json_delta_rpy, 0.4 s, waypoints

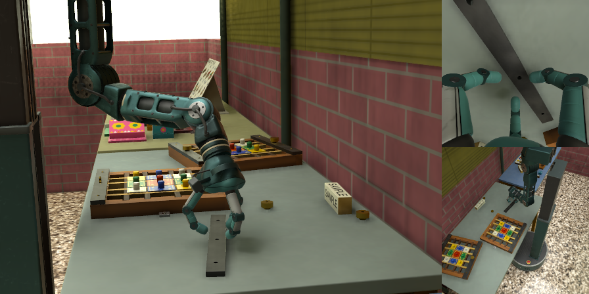R 305 -191 26, -1 0 -100, -33 94 0, 54, tips 0 -35 141, 30 17 140, -31 18 140. Base. Camera 104 -1409 438, 16 97 -19, 98 -17 -3

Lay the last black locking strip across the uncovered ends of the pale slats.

{"arm": {"position": {"x": 2.3, "y": 1.6, "z": -16.0}, "rotation": {"roll": 0.2, "pitch": -0.1, "yaw": -0.5}, "thumb": {"thumb_x": 0.0, "thumb_y": 0.0, "thumb_z": 0.1}, "index": {"index_x": 0.0, "index_y": -0.2, "index_z": 0.1}, "middle": {"middle_x": 0.5, "middle_y": 0.3, "middle_z": -0.1}}, "base": {"forward": -0.1, "left": 0.0, "turn_left": 0.0}}
